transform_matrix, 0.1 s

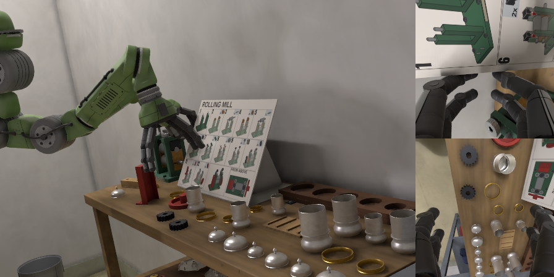R 380 -500 183, 14 -15 -98, 99 1 14, 126, tips 18 -74 147, 18 74 147, -18 74 147, -18 -74 147. L 654 -103 168, 71 0 -71, -71 0 -71, 20, tips 19 18 147, 18 -18 146, -18 -18 147, -18 18 147. Base. Camera -193 -1706 430, 48 86 -16, 84 -51 -17
right matrix: 0.009 0.989 0.144 0.380 0.989 0.012 -0.149 -0.500 -0.149 0.144 -0.978 0.183; gripper: 0.126; thumb: 0.018 -0.074 0.147; index: 0.018 0.074 0.147; middle: -0.018 0.074 0.147; ring: -0.018 -0.074 0.147
left matrix: -0.003 -0.706 0.708 0.654 -1.000 0.004 0.000 -0.103 -0.003 -0.708 -0.706 0.168; gripper: 0.020; thumb: 0.019 0.018 0.147; index: 0.018 -0.018 0.146; middle: -0.018 -0.018 0.147; ring: -0.018 0.018 0.147
base: 0.000 0.000 0.000

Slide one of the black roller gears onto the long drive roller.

right matrix: 0.009 0.989 0.145 0.380 0.989 0.013 -0.148 -0.500 -0.149 0.144 -0.978 0.183
left matrix: -0.004 -0.707 0.707 0.654 -1.000 0.006 0.000 -0.113 -0.004 -0.707 -0.707 0.168; thumb: 0.019 0.018 0.146
